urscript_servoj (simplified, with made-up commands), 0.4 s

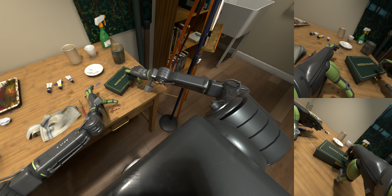R joints 14 59 -29 109 -140 23 -161, 527 -263 49, 47 20 -86, 79 35 51, 30, tips 16 16 107, 16 79 108, 6 43 74, -10 40 66, -21 39 60. L joints 47 19 -83 98 -22 -55 145, 529 -94 48, 43 -77 -47, -90 -41 -16, 96, tips 15 36 106, 21 -130 107, 4 -131 108, -13 -131 104, -31 -125 83. Torso joints 363. Camera 81 -46 542, 47 -35 -81, -60 -80 0
right: servoj([0.2513, 1.0364, -0.5069, 1.9061, -2.4444, 0.3971, -2.8030])
right: rq_move(175)
right: set_thumb([0.016, 0.016, 0.107])
right: set_index([0.016, 0.079, 0.108])
right: set_middle([0.006, 0.043, 0.074])
right: set_ring([-0.010, 0.040, 0.066])
right: set_little([-0.021, 0.039, 0.060])
left: servoj([0.8268, 0.3275, -1.4401, 1.7036, -0.3878, -0.9665, 2.5363])
left: rq_move(0)
left: set_thumb([0.015, 0.036, 0.106])
left: set_index([0.021, -0.130, 0.107])
left: set_middle([0.004, -0.131, 0.108])
left: set_ring([-0.013, -0.131, 0.104])
left: set_little([-0.031, -0.125, 0.083])
set_torso([0.363])

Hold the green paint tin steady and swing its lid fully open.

right: servoj([0.2607, 0.9795, -0.5207, 1.8757, -2.4839, 0.4098, -2.8113])
right: rq_move(176)
right: set_ring([-0.010, 0.040, 0.067])
left: servoj([0.8114, 0.2502, -1.4360, 1.5946, -0.4210, -0.9341, 2.5510])
left: set_middle([0.004, -0.130, 0.108])
left: set_little([-0.031, -0.125, 0.084])
